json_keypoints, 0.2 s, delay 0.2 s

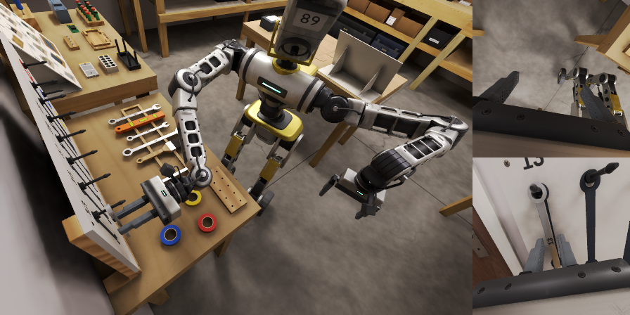R 720 -31 258, 97 -26 0, -26 -97 2, 25. L 286 392 212, 0 0 -100, 0 -100 0, 110. Base. Camera 752 215 760, -56 -25 -79, -57 81 16
{"right": {"points": [603.8, 0.0, 258.1, 725.5, -9.7, 257.8, 713.8, -53.1, 258.5]}, "left": {"points": [285.7, 391.7, 331.6, 285.8, 326.5, 211.6, 285.6, 456.5, 211.5]}, "base": [0.0, 0.0, 0.000]}

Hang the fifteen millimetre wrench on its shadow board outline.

{"right": {"points": [595.9, 2.2, 258.1, 718.1, -5.7, 257.8, 705.3, -52.7, 258.6]}, "base": [0.1, 0.0, 0.000]}
